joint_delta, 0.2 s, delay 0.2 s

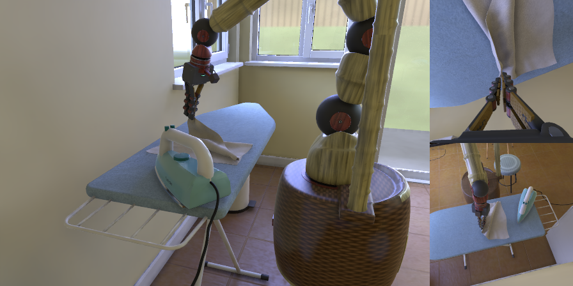R joints -3 -13 26 111 -16 42 41, 511 -28 983, 27 -17 -95, 47 88 -3, 2. Torso joints 84. Camera 75 984 1254, 31 -89 -33, -95 -32 0

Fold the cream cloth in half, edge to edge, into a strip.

R353620500386375630683498
